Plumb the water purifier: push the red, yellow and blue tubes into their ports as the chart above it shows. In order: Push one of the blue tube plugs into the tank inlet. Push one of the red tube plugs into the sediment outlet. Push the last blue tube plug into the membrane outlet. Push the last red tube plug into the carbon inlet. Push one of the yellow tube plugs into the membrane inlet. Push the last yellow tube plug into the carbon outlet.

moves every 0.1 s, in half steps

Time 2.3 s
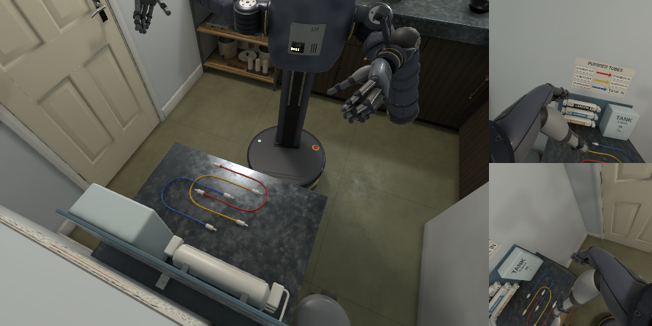C556 R424601457523557421408539502096t515488623i521606624m504606625r487607622l472604602e436617556 L551606366417552479498536593096t515512623i521394624m504394625r487393622l472396602e628661410

hold
R500494500 L500494500
R500480500e500482500 L500480500e500482500
R500468500e502466502 L500468500e500468502
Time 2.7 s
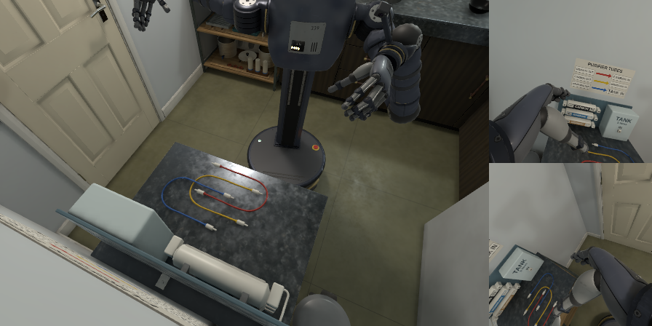C556 R423598457523557421408539502096t515488623i521606624m504606625r487607622l472604602e436616555 L551603366417552479498536593096t515512623i521394624m504394625r487393622l472396602e628660410

R500468502e502464504 L500466502e502466502
R502478502e502478502 L502478502e502478502
hold
hold
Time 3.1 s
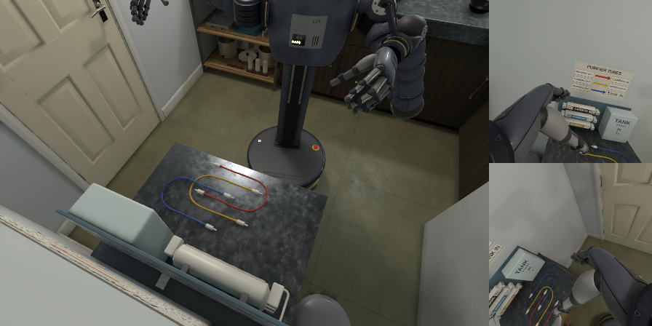C556 R424595457523557421408539502096t515488623i521606624m504606625r487607622l472604602e436610556 L551599366417552479498536593096t515512623i521394624m504394625r487393622l472396602e628654410

hold
hold
hold
B502500499
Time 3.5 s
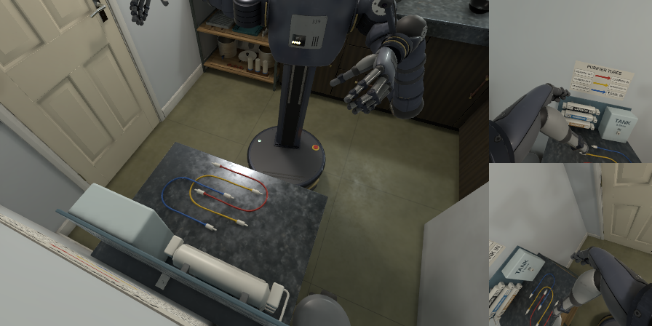C556 R424594457523557421408539502096t515488623i521606624m504606625r487607622l472604602e436610556 L551599366417552479498536593096t515512623i521394624m504394625r487393622l472396602e628655410

B510500495
B522500487
B535499479
R495502488 L495506488 B546499474
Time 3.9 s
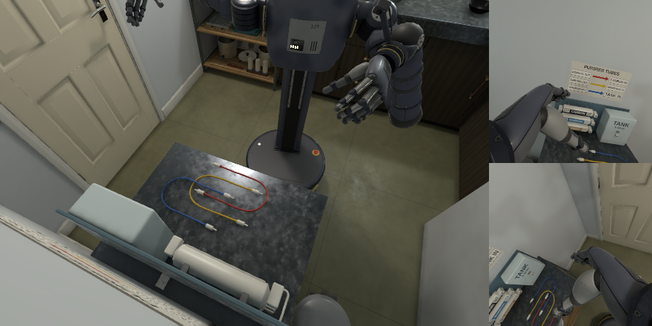C556 R419594453519557420408539506096t515488623i521606624m504606625r487607622l472604602e436610551 L542599356416552482503536593096t515512623i521394624m504394625r487393622l472396602e623655399

B554499471
R498502496 L496502494 B559498467
B561498464
B561498466
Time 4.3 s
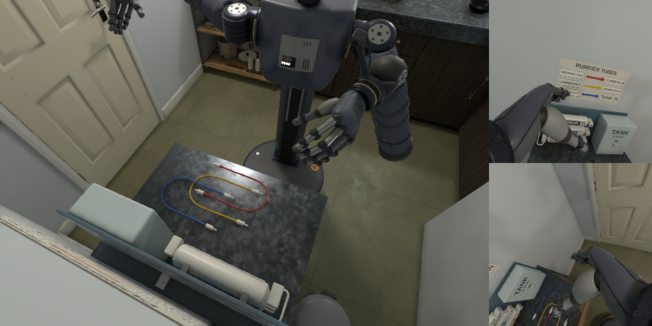C556 R408594441511557418409539515096t515488623i521606624m504606625r487607622l472604602e435610539 L520599332415552491512536593096t515512623i521394624m504394625r487393622l472396602e605655368

B558498469
B552498471
B543499477
B532499484
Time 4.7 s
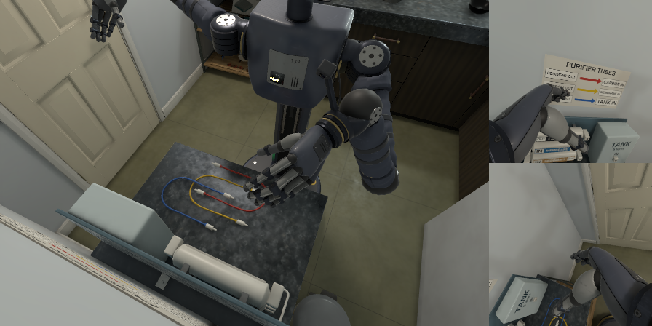C556 R397595432504557418411539523096t515488623i521606624m504606625r487607622l472604602e433610527 L500600314415552499520535591096t515512623i521394624m504394625r487393622l472396602e587654342

R504498506 L507496508 B520500490
B507500496
L507496508
R505496508
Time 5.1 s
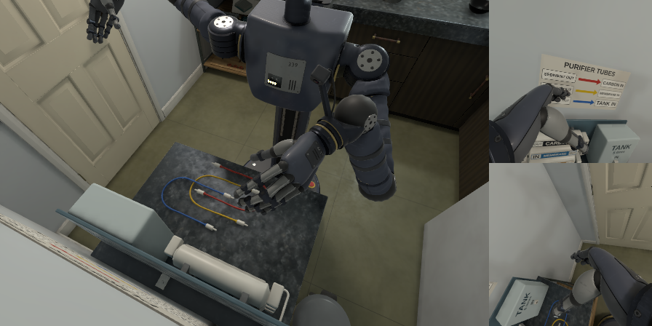C556 R396594431503557418411539524096t515488623i521606624m504606625r487607622l472604602e432610524 L498599312415552499521536591096t515512623i521394624m504394625r487393622l472396602e583655336

hold
hold
hold
hold
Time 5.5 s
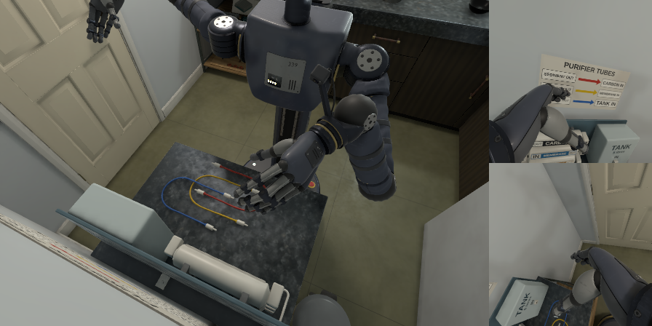C556 R396594431503557418411539524096t515488623i521606624m504606625r487607622l472604602e432610524 L498599312415552499521536591096t515512623i521394624m504394625r487393622l472396602e583655336

hold
hold
hold
hold
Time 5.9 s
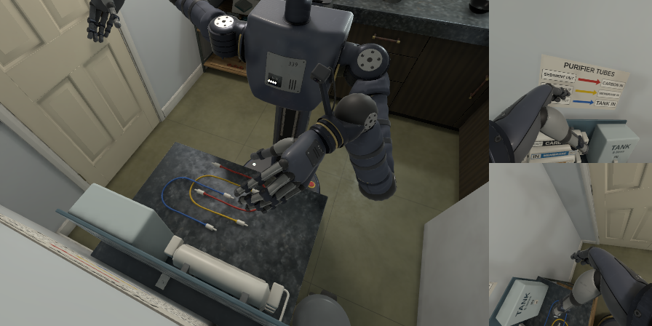C556 R396594431503557418411539524096t515488623i521606624m504606625r487607622l472604602e432610524 L498599312415552499521536591096t515512623i521394624m504394625r487393622l472396602e583655336

Ri499500500m500491500r500498500
Ri497500500m500470494r500475500l501490505
Ri495500500m501447474r501445484l504460505
Ri495500500m502448453r502440459l507437484
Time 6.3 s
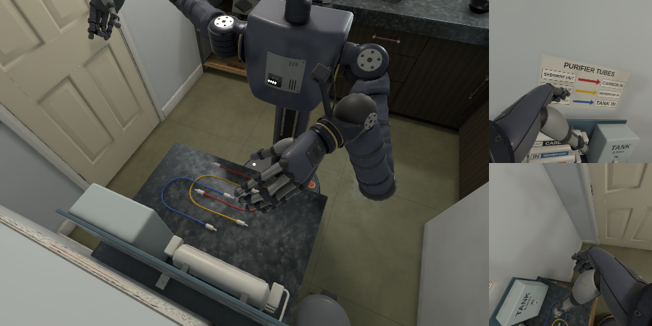C556 R396594431503557418411539524081t515488623i517605624m505564611r488566616l474579610e432610524 L498599313415552499521536591096t515512623i521394624m504394625r487393622l472396602e583655336

Rm502468456r503460446l506447458
Rr501486460l503474456
Rr501498482l501496471
hold
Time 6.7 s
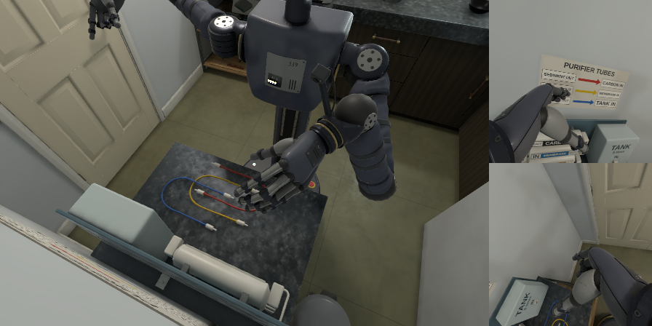C556 R396594431503557418411539524072t515488623i515605624m506544575r490540567l479539563e432610524 L498599312415552499521536591096t515512623i521394624m504394625r487393622l472396602e583655336

Rm500500499r500500498l500500496
Rr500500499l500500498
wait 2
R505508492t500508502i500486502 L510508497
R513516483500498500500t500512501i500483498 L520516495502500498500
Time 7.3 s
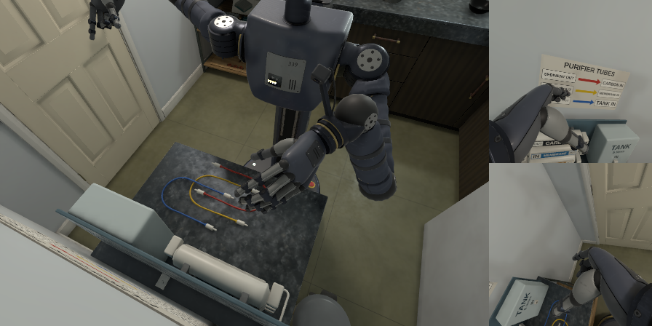C556 R396595431503557418411539524069t515489623i515603624m506544574r490540566l478539560e432610524 L499600312415552499521536591096t515512623i521394624m504394625r487393622l472396602e584655337

R522526468502492502500i500484496 L533528492504500496500
R527538456506486502500t500510499i500488487 L545542489506498494500
R536552441510478503500t500509494i501488485 L561556487507498489500
R541562431510472505500t500512487i501489488 L575566486507498487500
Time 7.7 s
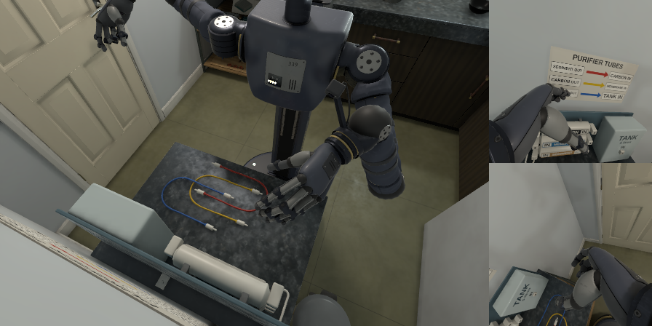C556 R402604421511561421409537516043t515504623i515580614m506544574r490540566l478539560e429610522 L509609310418557501522531593096t515512623i521394624m504394625r487393622l472396602e594660340

R543566427511470507500t500512484i501491494 L582572492507500487500
R545566427511468507500t500511487i500498498 L582570500507500485500
R543566427511466509500t501509494i500499500 L583568504505500484500
R541566429511466509500t500507499i501492498m500500499r500500499l501501499 L583568510505500484500
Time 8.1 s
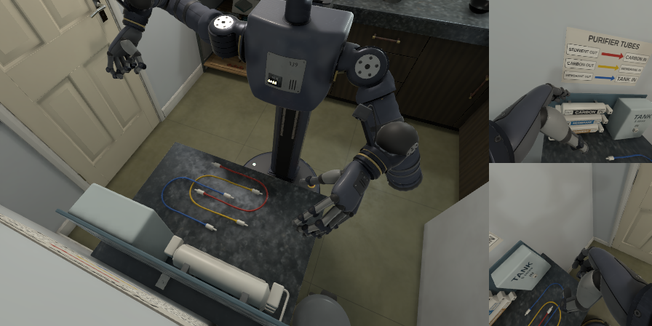C556 R412619405525568431405531496026t516518607i516574607m506544574r490540566l478539560e421610514 L527625309424565503524524594096t515512623i521394624m504394625r487393622l472396602e612666351

R541566429511466509500t500502499i500497500m500499500r500501500 L581566516503502482500
R541564429511466511500t500507497i501492497m500500499r500500499 L582562522503502480500
R543564429509466513500t502519492i503485493m500500497r500500497l500500498 L582558528503504480500e559510566
R541566429507466514500t501500499i500501500m500501500r500500501l500499500 L583556532502504478500e551512566
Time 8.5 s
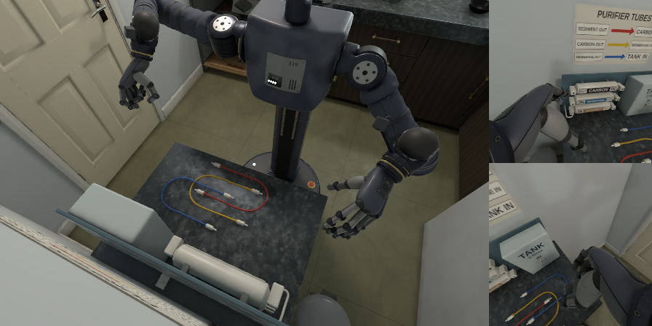C556 R422634390536576445407524473012t516527605i518564605m506543573r490540565l479540559e409612499 L546639314434575505529519594096t515512623i521394624m504394625r487393622l472396602e628669365

R541566429505466514500t501496502i499507503m500500501r500500501 L581552538500506476500e545508567
R541566429505468514500t500490504 L579546542500508476500e539506565
R541566429505468514500m500500501l500500501 L569538541500508476500e528504554
R541568429505468514500 L557530536500506478500
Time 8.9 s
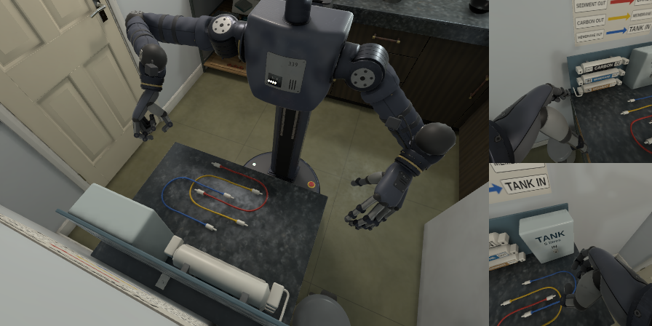C556 R431649374540582459415517450019t517523606i517571608m506544574r490540566l479539559e400620479 L564650323448585507536514592096t515512623i521394624m504394625r487393622l472396602e637671380

R541568429503468514500 L544522529501506482500
R543568429501468514500e492542416 L534516524501506486500
R543570431501468514500 L521510518501504490500
R543568429499470514500 L515506511500502494500
